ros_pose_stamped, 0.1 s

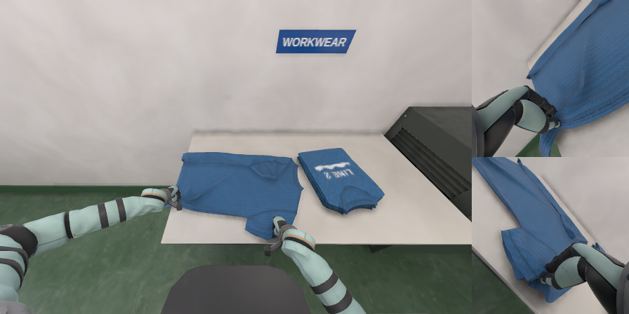R 302 -155 36, 0 0 -100, 100 2 0, 0, tips 13 32 105, 18 42 106, 4 40 105. L 441 267 30, 0 0 -100, -100 -1 0, 0, tips 12 -32 105, 18 -44 106, 4 -44 105. Base. Head 0 45. Camera 88 1 689, 69 0 -73, 0 -100 0
right_pose: {position: {x: 0.3023, y: -0.1554, z: 0.0364}, orientation: {x: 0.701, y: 0.713, z: -0.003, w: 0.001}}
right_gripper: {position: 0.0000}
right_thumb: {thumb_x: 0.0127, thumb_y: 0.0322, thumb_z: 0.1050}
right_index: {index_x: 0.0184, index_y: 0.0424, index_z: 0.1056}
right_middle: {middle_x: 0.0035, middle_y: 0.0400, middle_z: 0.1046}
left_pose: {position: {x: 0.4405, y: 0.2666, z: 0.0295}, orientation: {x: -0.710, y: 0.704, z: 0.001, w: 0.000}}
left_gripper: {position: 0.0000}
left_thumb: {thumb_x: 0.0120, thumb_y: -0.0316, thumb_z: 0.1048}
left_index: {index_x: 0.0178, index_y: -0.0442, index_z: 0.1056}
left_middle: {middle_x: 0.0036, middle_y: -0.0439, middle_z: 0.1054}
base: {forward: 0.0000, left: 0.0000, turn_left: 0.000}
head: {pan: -0.002, tilt: 0.784}

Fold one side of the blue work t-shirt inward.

right_pose: {position: {x: 0.3040, y: -0.1549, z: 0.0421}, orientation: {x: 0.701, y: 0.713, z: -0.002, w: 0.001}}
right_thumb: {thumb_x: 0.0193, thumb_y: 0.0755, thumb_z: 0.0752}
right_index: {index_x: 0.0137, index_y: 0.0126, index_z: 0.0865}
right_middle: {middle_x: 0.0046, middle_y: 0.0267, middle_z: 0.0959}
left_pose: {position: {x: 0.4411, y: 0.2661, z: 0.0308}, orientation: {x: -0.707, y: 0.707, z: 0.004, w: -0.003}}
left_thumb: {thumb_x: 0.0198, thumb_y: -0.0740, thumb_z: 0.0759}
left_index: {index_x: 0.0149, index_y: -0.0160, index_z: 0.0873}
left_middle: {middle_x: 0.0044, middle_y: -0.0285, middle_z: 0.0962}
base: {forward: 0.0001, left: 0.0000, turn_left: 0.000}
head: {pan: -0.002, tilt: 0.782}
